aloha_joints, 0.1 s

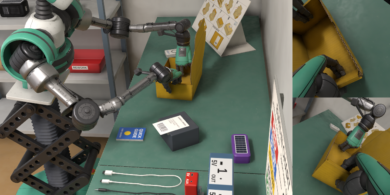R joints 57 24 -51 88 78 -59 -37, 536 44 48, 7 24 -97, 21 95 24, 5, tips 15 37 123, 23 56 124, 6 58 123, -10 43 57, -22 42 51. L joints 63 33 -43 73 59 -99 -69, 570 274 25, 3 51 -86, 4 86 51, 14, tips 16 -35 120, 23 -64 124, 6 -66 123, -10 -43 57, -22 -42 51. Torso joints 202. Base. Camera 707 -1509 982, -15 84 -53, 99 13 -8
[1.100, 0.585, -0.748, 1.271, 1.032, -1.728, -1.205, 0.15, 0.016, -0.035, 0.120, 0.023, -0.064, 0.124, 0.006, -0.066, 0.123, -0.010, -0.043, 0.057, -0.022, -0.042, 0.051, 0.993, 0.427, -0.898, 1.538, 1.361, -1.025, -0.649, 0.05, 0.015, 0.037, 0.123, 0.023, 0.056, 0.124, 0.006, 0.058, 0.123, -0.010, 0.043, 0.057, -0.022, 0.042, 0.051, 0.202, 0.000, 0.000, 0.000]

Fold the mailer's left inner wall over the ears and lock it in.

[1.106, 0.572, -0.764, 1.275, 1.020, -1.738, -1.185, 0.00, 0.017, -0.045, 0.118, 0.022, -0.061, 0.123, 0.005, -0.062, 0.122, -0.010, -0.044, 0.056, -0.022, -0.042, 0.050, 0.990, 0.424, -0.899, 1.531, 1.365, -1.022, -0.654, 0.00, 0.017, 0.057, 0.115, 0.022, 0.048, 0.121, 0.006, 0.051, 0.120, -0.010, 0.043, 0.057, -0.021, 0.041, 0.052, 0.201, 0.000, 0.000, 0.000]
